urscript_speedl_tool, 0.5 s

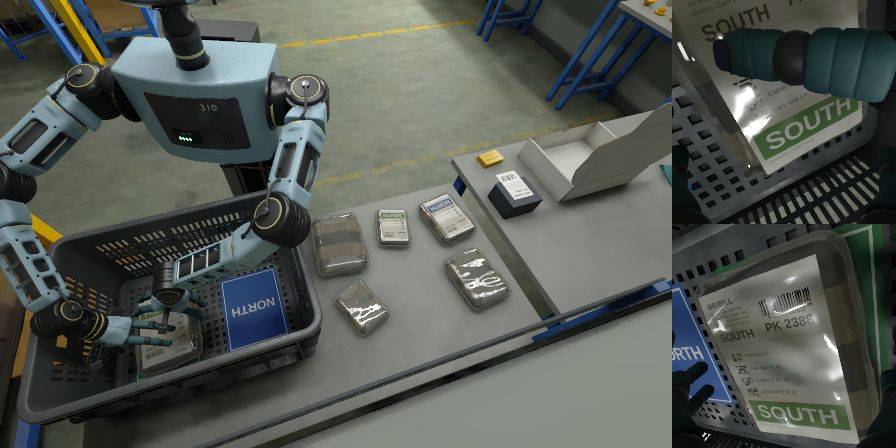R -482 871 186, 37 93 0, -93 37 -4, 112, tips 19 -79 123, 19 79 123, -19 80 123, -19 -79 123. L -440 870 267, -37 93 -1, -93 -37 -4, 112, tips 19 79 123, 19 -80 123, -19 -79 123, -19 79 123. Base. Camera 966, 1 84 54, 100 -2 0

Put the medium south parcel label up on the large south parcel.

speedl(in_tool([0.003, -0.101, -0.253, 0.00, 0.00, 0.00]), a=5) # right
rq_move(0) # right
set_thumb([0.000, 0.000, 0.000]) # right
set_index([0.000, 0.000, 0.000]) # right
set_middle([0.000, -0.002, 0.001]) # right
set_ring([0.000, 0.000, 0.000]) # right
speedl(in_tool([-0.002, 0.101, -0.254, 0.00, 0.00, 0.00]), a=5) # left
rq_move(0) # left
set_thumb([0.000, 0.000, 0.000]) # left
set_index([0.000, 0.000, 0.000]) # left
set_middle([0.000, 0.000, 0.000]) # left
set_ring([0.000, 0.000, 0.000]) # left
set_base([0.000, 0.000, 0.000])
